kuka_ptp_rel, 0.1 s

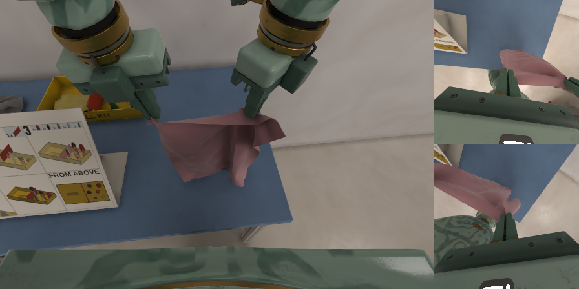R joints 115 31 -91 122 -102 97 13, 340 -60 349, 5 14 -99, 75 -66 -5, 2. L joints 132 37 -107 130 136 -84 -67, 332 107 351, 11 -10 -99, 3 -99 11, 2. Torso joints 419. Base. Head 0 57. Camera 111 -1 592, 54 0 -84, 0 -100 0

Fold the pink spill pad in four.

R: PTP_REL {A1 -0.65, A2 0.07, A3 -0.62, A4 0.04, A5 -0.82, A6 -0.68, A7 -0.11}
R: GRIP(0.4)
L: PTP_REL {A1 -0.92, A2 -0.14, A3 -0.39, A4 0.06, A5 -1.46, A6 0.70, A7 0.57}
L: GRIP(3.0)
